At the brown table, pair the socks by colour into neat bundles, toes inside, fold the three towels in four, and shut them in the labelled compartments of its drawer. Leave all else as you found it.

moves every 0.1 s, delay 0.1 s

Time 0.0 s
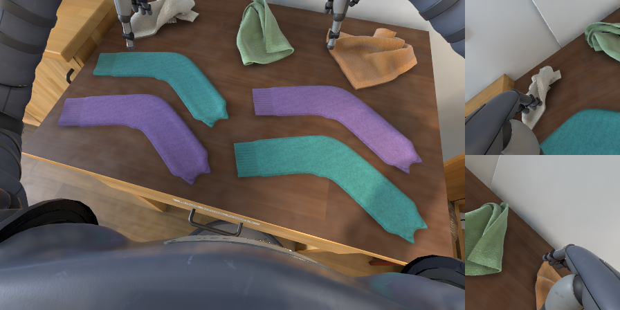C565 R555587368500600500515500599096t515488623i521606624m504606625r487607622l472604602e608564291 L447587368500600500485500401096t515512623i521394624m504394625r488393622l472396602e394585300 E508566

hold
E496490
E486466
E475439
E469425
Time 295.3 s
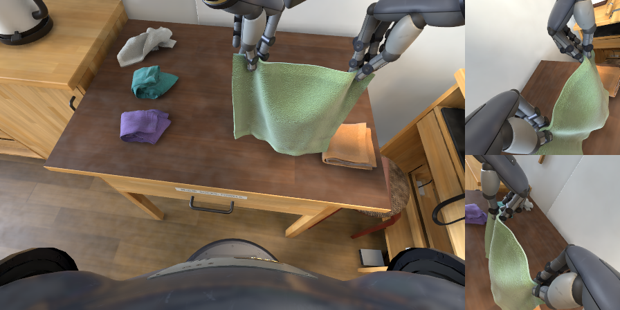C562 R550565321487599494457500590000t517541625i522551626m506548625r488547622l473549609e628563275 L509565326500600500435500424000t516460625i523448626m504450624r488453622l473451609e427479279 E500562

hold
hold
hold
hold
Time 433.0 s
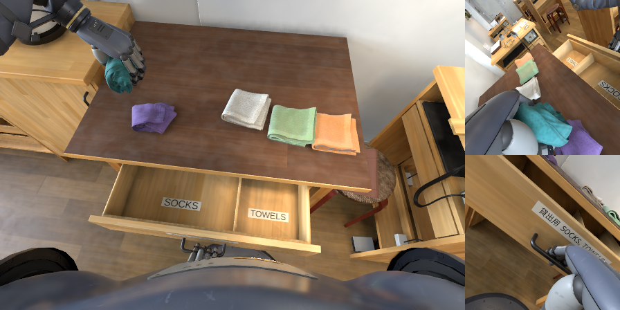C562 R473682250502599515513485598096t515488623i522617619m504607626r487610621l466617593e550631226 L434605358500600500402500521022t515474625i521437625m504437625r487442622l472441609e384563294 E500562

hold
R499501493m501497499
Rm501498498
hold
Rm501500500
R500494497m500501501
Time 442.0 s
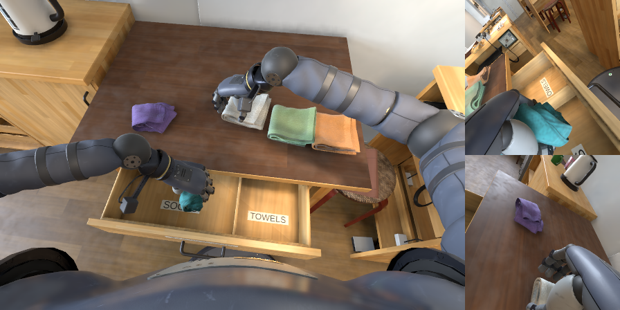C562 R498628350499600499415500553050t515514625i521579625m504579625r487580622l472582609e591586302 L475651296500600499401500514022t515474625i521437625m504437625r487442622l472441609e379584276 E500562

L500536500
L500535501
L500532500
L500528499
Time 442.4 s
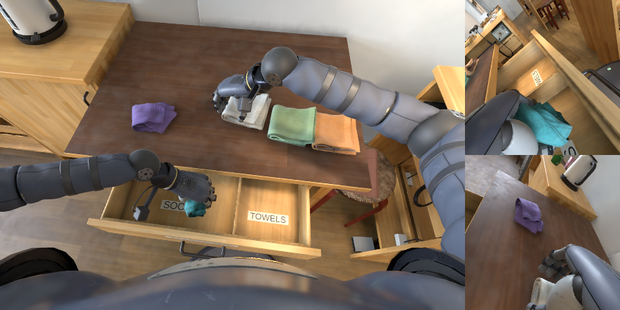C562 R498628350499600499415500553050t515514625i521579625m504579625r487580622l472582609e591586302 L475667296500600499401501514022t515474625i521437625m504437625r487442622l472441609e382590275 E500562

L500520500
L500513500
L500507500
hold
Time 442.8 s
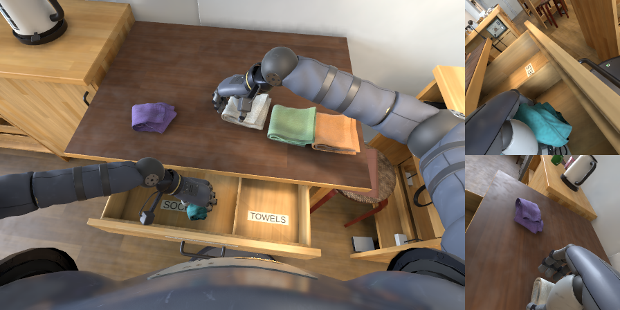C562 R498628350499600499415500553050t515514625i521579625m504579625r487580622l472582609e591586302 L475675296500600500401501514022t515474625i521437625m504437625r487442622l472441609e385595274 E500562

hold
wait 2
L500501500
L500502500
L500504500
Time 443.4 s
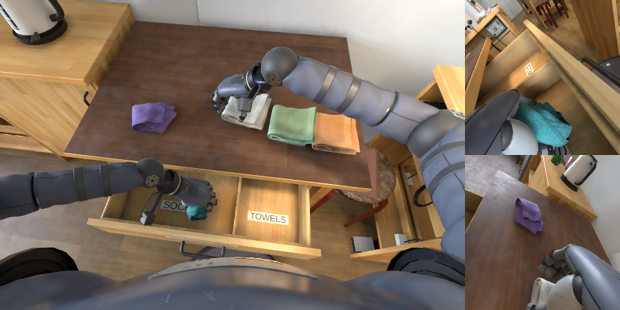C562 R498628350499600499415500553050t515514625i521579625m504579625r487580622l472582609e591586302 L475676296500600500401501514022t515474625i521437625m504437625r487442622l472441609e385595274 E500562

L500505500
L500505500
L500505500
L500505500
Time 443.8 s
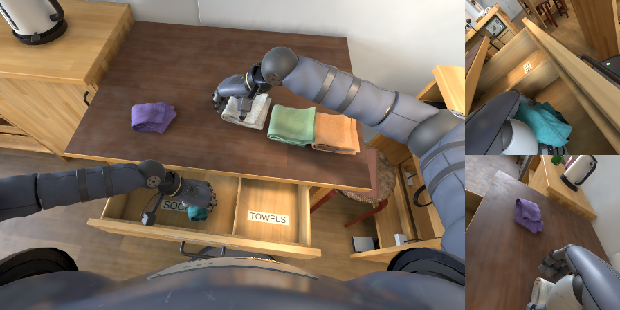C562 R498628350499600499415500553050t515514625i521579625m504579625r487580622l472582609e591586302 L475678296501600500401501513022t515474625i521437625m504437625r487442622l472441609e385596274 E500562

L500505500
L500505500
L500504500
hold
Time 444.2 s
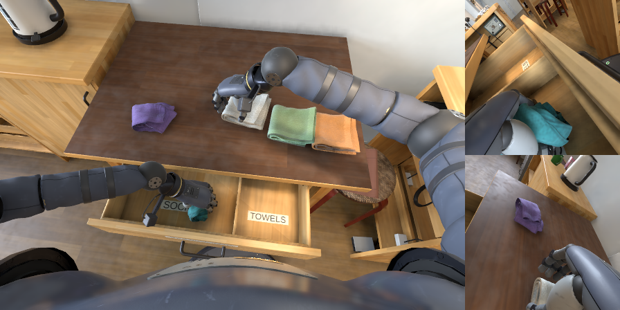C562 R498628350499600499415500553050t515514625i521579625m504579625r487580622l472582609e591586302 L475680296500600500401500513022t515474625i521437625m504437625r487442622l472441609e386597274 E500562

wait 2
Lt500501501i500498501m500497501r500497501l500496501
Lt499519501i500479502m500480502r499482503l498483501
L500501500t500535498i500464499m500459499r500460500l498463496
Lt500541493i500457493m500459495r501451494l500455487
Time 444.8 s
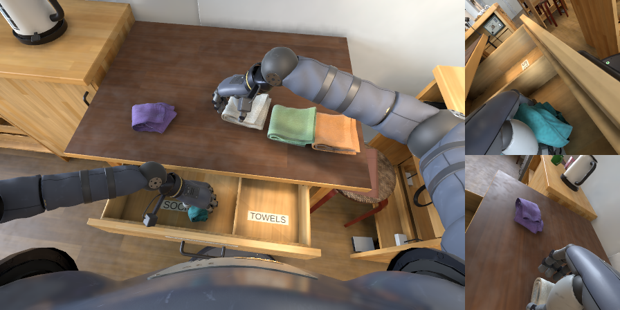C562 R498628350499600499415500553050t515514625i521579625m504579625r487580622l472582609e591586302 L475681296500600500401501514046t515485626i521423627m504424627r487429624l471429611e386597274 E500562

Ll501472490
Lt500515494i500484494m500485495l503488493
Lr500493497l501494496
Ll500495496
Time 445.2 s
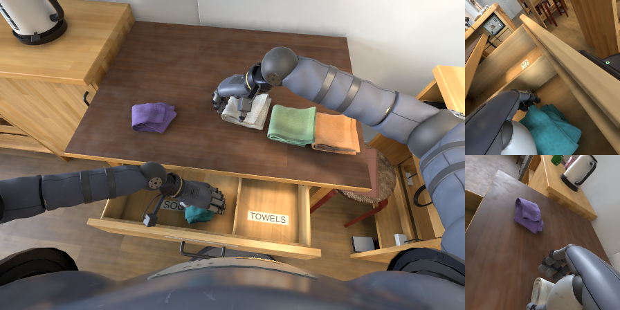C562 R498628350499600499415500553050t515514625i521579625m504579625r487580622l472582609e591586302 L475681296500600500401501514096t515519619i521387620m504389622r488387618l472393600e386597274 E500562

hold
hold
hold
Ll501500501
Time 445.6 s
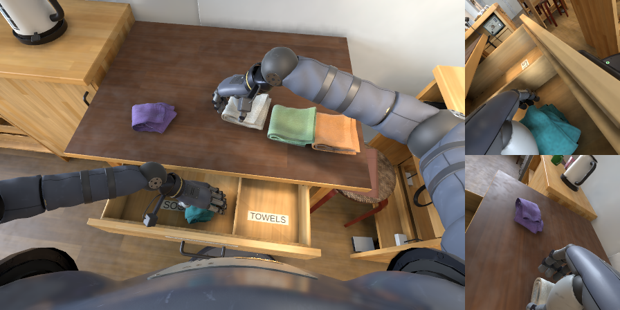C562 R498628350499600499415500553050t515514625i521579625m504579625r487580622l472582609e591586302 L475681296500600500401501514096t515521618i521385619m504385620r488384616l472388596e386597274 E500562

Ll500499500
hold
hold
hold
hold
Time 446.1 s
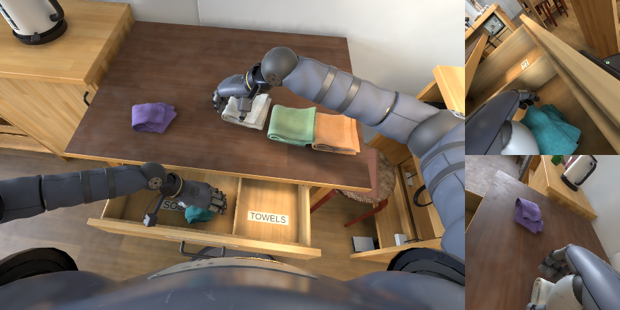C562 R498628350499600499415500553050t515514625i521579625m504579625r487580622l472582609e591586302 L475681296500600500401501513096t515521618i521385619m504385620r488384616l472387596e386597274 E500562

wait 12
L500501500
hold
hold
hold
hold
hold
hold
L500495499
L500489499
